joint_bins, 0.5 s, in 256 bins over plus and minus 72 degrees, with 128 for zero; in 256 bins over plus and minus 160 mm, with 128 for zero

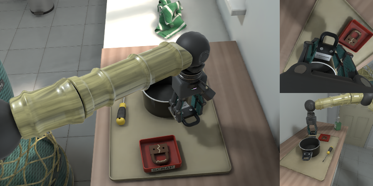R joints 119 24 62 78 119 81 -74, 863 -81 113, 1 0 -100, -87 -50 0, 55. Torso joints 434. Camera 845 -688 836, -13 67 -73, 99 14 -5

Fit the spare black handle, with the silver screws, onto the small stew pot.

128 126 128 131 128 126 132 103 128
